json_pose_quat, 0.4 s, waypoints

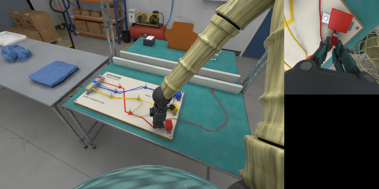R 490 -161 39, 0 0 -100, -99 15 0, 16. Camera 130 -14 661, 69 -11 -71, -16 -99 0
{"arm": {"position": [0.490, -0.161, 0.039], "rotation": [0.000, 0.653, -0.758, -0.002], "gripper": 0.016}}

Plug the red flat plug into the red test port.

{"arm": {"position": [0.489, -0.166, 0.038], "rotation": [-0.001, 0.665, -0.747, 0.002], "gripper": 0.000}}
